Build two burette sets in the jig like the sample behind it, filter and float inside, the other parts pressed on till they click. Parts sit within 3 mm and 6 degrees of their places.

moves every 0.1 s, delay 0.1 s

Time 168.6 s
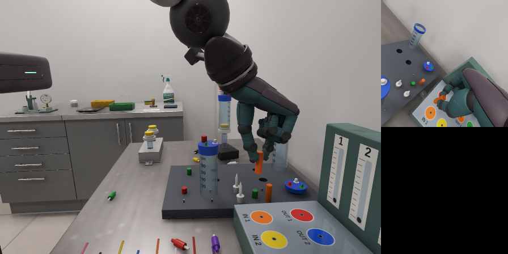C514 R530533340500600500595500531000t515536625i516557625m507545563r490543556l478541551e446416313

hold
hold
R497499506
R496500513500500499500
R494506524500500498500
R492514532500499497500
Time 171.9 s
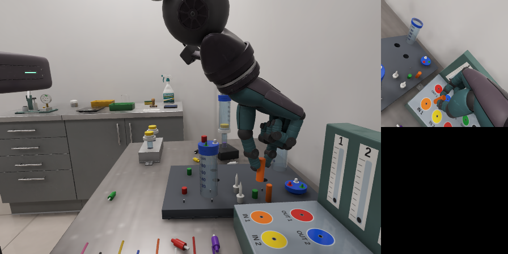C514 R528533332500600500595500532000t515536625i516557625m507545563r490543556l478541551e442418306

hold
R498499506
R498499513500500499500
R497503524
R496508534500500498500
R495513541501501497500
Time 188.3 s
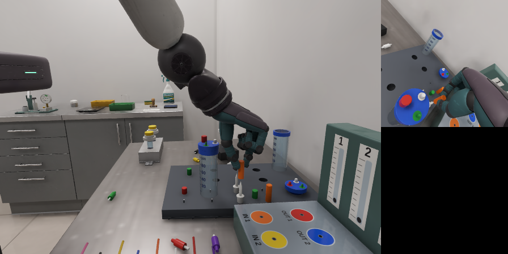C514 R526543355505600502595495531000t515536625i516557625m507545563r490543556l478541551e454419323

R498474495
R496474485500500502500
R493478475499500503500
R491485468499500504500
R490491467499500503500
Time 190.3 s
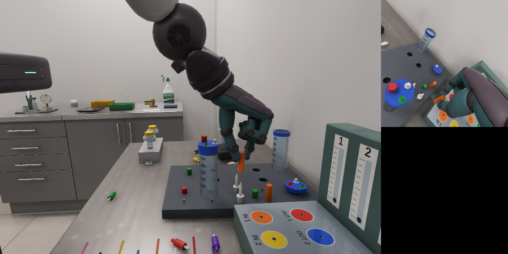C514 R525537349502600501595497531000t515536625i516557625m507545563r490543556l478541551e449415318

R503517515
hold
R500505504
hold
hold
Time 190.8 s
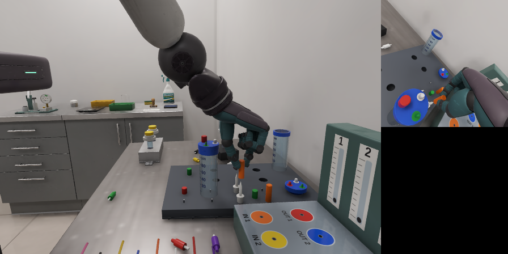C514 R526543355505600502595495531000t515536625i516557625m507545563r490543556l478541551e454419322

hold
R499493500
R499485500
R499478498
R499476495
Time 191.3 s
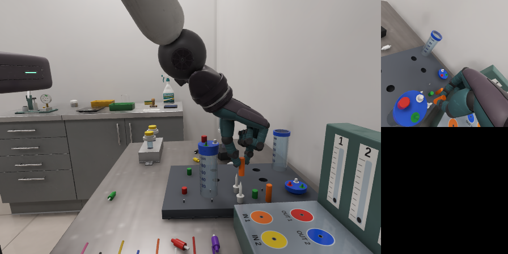C514 R526541356505600502595495531000t515536625i516557625m507545563r490543556l478541551e454418323

R500477485500500501500
R501479473499500502500
R502484462499500502500
R503488454499500503500
R503494455
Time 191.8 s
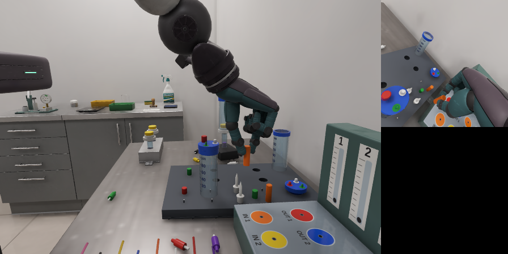C514 R527532347503600501595497531000t515536625i516557625m507545563r490543556l478541551e448413318

R503497459499500502500
R501501469
R500504478
R500504488500500501500
hold
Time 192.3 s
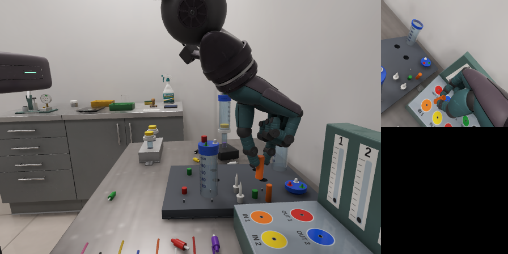C514 R528532333501600500595499532000t515536625i516557625m507545563r490543556l478541551e442418307

hold
hold
hold
R498498505
R498499512500500499500
R497502524500500498500
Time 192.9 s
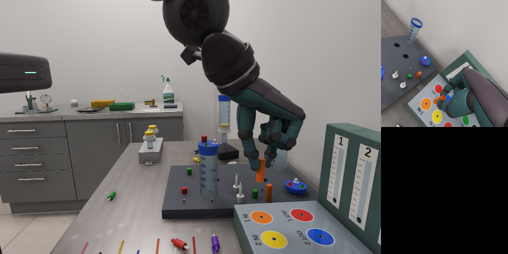C514 R528533333500600500595500531000t515536625i516557625m507545563r490543556l478541551e442419306

R496508534
R495513541500500497500
R495517542500500497500
R495518539501500497500
R495517533
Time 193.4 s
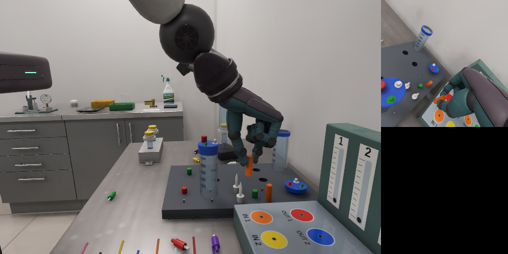C514 R527537347503600501595497531000t515536625i516557625m507545563r490543556l478541551e448416315

R496515525
R497512517500500499500
R498508509500500499500
hold
hold
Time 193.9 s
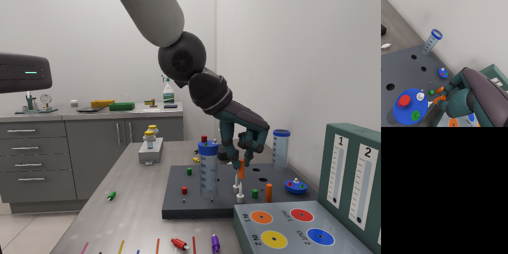C514 R526543355505600501595495531000t515536625i516557625m507545563r490543556l478541551e454418323

hold
hold
R499493500
R499485500
R499478499
R499476496
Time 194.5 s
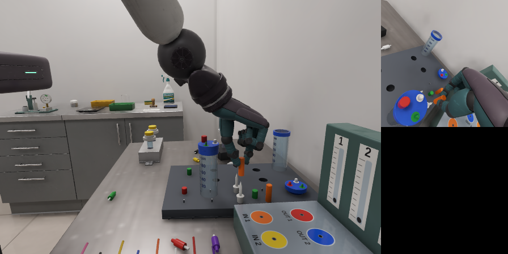C514 R526540355505600501595495531000t515536625i516557625m507545563r490543556l478541551e454417323

R500477486500500501500
R502479474500500502500
R503484461499500503500
R503488454499500503500
R502494454
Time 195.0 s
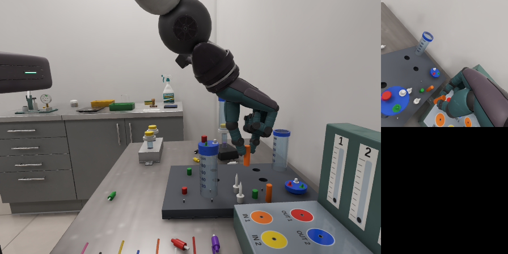C514 R527532347503600501595497531000t515536625i516557625m507545563r490543556l478541551e448413318

R502498459500500502500
R501502469500500502500
R501504478
hold
hold
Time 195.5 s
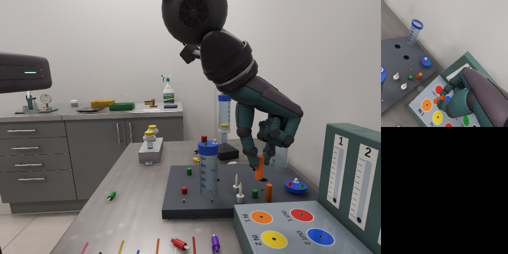C514 R528532333500600500595500531000t515536625i516557625m507545563r490543556l478541551e442418307

R499500498
hold
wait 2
R499499506
R498499513500500499500
R497503524
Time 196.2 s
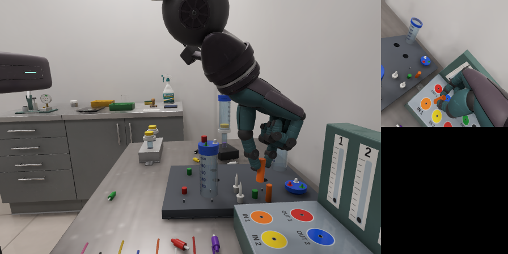C514 R528533332500600500595500531000t515536625i516557625m507545563r490543556l478541551e442419306

R496508533500500498500
R495513541501500497500
R495517543
R495518539501500497500
R496517533
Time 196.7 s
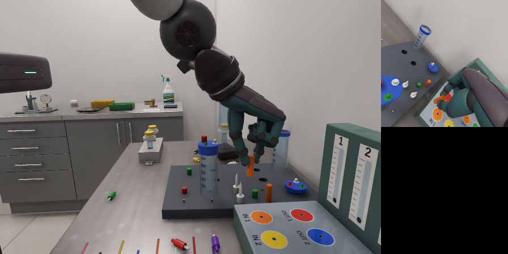C514 R527536345503600501595497531000t515536625i516557625m507545563r490543556l478541551e448417315

R497515524
R497512517500500499500e511508511
R498509509e507507505
hold
hold
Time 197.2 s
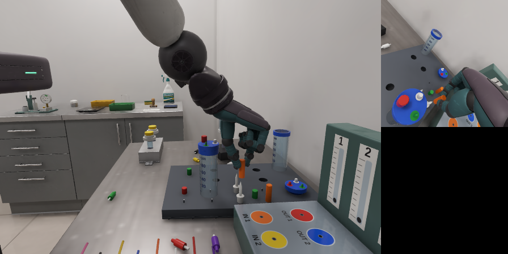C514 R526543355505600502595495531000t515536625i516557625m507545563r490543556l478541551e454419322

hold
hold
R499491500
R499484500
R499476498
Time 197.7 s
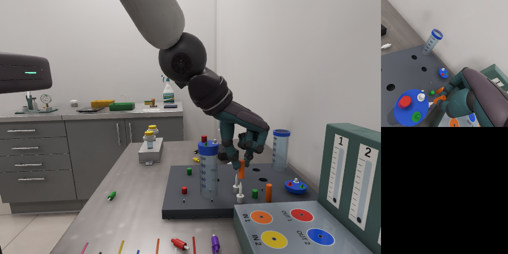C514 R526542355505600502595495531000t515536625i516557625m507545563r490543556l478541551e454419322

R499474494
R503474483500500501500
R505478471499500503500
R508485464499500503500
R507492463499500503500
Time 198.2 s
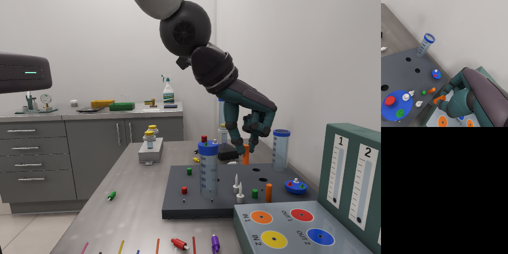C514 R528533350503600501595497531000t515536625i516557625m507545563r490543556l478541551e449413320

R506499470
R503503478500500502500
R502503488
R500502494
R499501498
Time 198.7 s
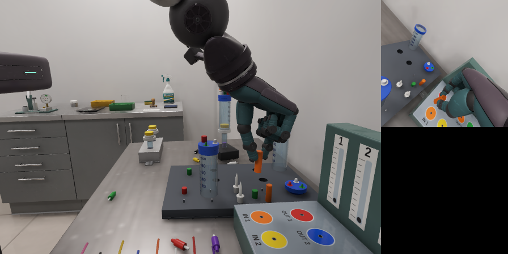C514 R530533340500600500595500531000t515536625i516557625m507545563r490543556l478541551e446416313

hold
hold
R498499505
R496500512500500499500
R494507523500500498500
R492514532500500497500
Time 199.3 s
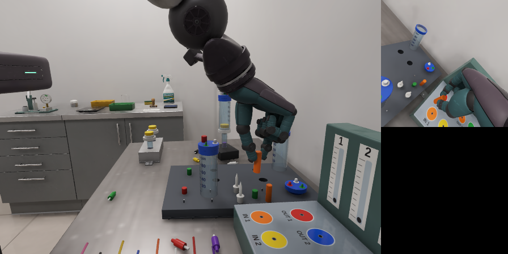C514 R529533342500600500595499531000t515536625i516557625m507545563r490543556l478541551e447416313

R491519535501500496500
R491522532
R493520525
R495517517500500498500
R497510509
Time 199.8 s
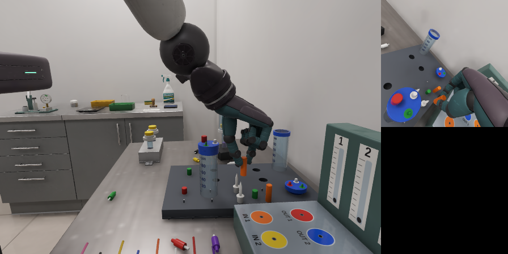C514 R527541354504600501595496531000t515536625i516557625m507545563r490543556l478541551e452417321

hold
hold
hold
hold
R499492500
R499484500
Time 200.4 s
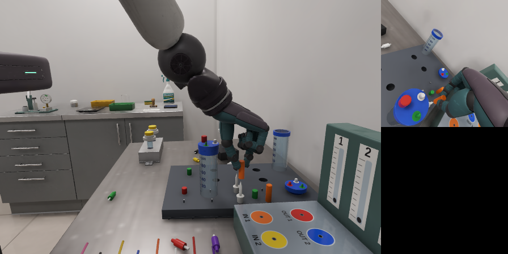C514 R526543355505600501595495531000t515536625i516557625m507545563r490543556l478541551e454419323

R499477498
R500474494500500501500
R503475483500500502500
R506478472499500503500
R507485465499500503500
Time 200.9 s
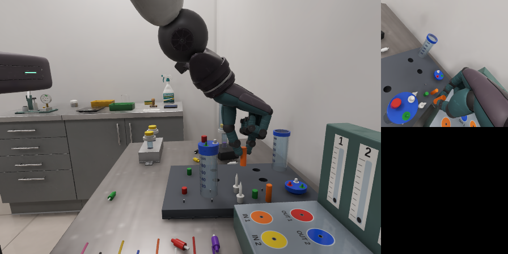C514 R527534353504600501595496531000t515536625i516557625m507545563r490543556l478541551e450413322

R507492463499500503500
R506499469
R504503478500500502500
R501503488
R500502494
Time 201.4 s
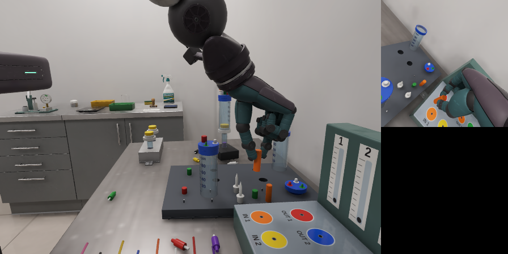C514 R530532340500600500595500531000t515536625i516557625m507545563r490543556l478541551e446415314

hold
R499500499
hold
hold
R498499506500500499500
R496500513
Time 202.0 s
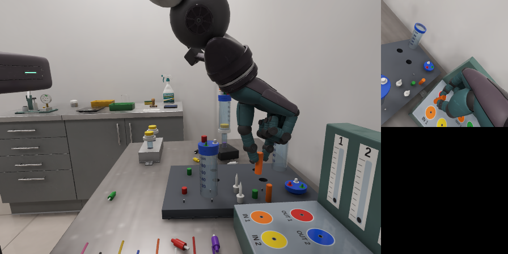C514 R530533340500600500595500531000t515536625i516557625m507545563r490543556l478541551e446416313

R494507524500500498500
R492514532501500497500
R491519534501500497500
R491522532501500497500
R493520525
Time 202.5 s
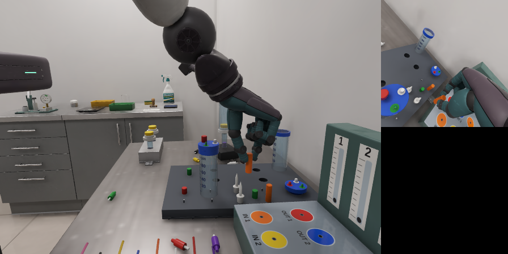C514 R528537350503600501595497531000t515536625i516557625m507545563r490543556l478541551e450416318

R495517517501500498500
R497510509
hold
hold
hold
